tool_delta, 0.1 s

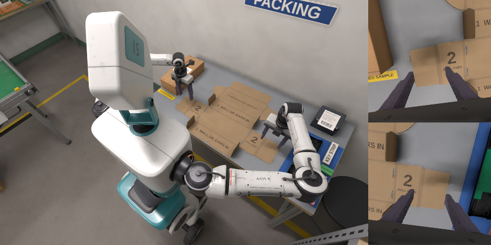R 342 890 491, -4 100 5, 77 6 -64, 75. L -81 892 840, 5 100 -4, 77 -7 -63, 75. Base. Camera 976, -8 81 58, 99 10 0

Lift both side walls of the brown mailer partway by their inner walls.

R495519542499499500500 L495478541501499500500 B500500500
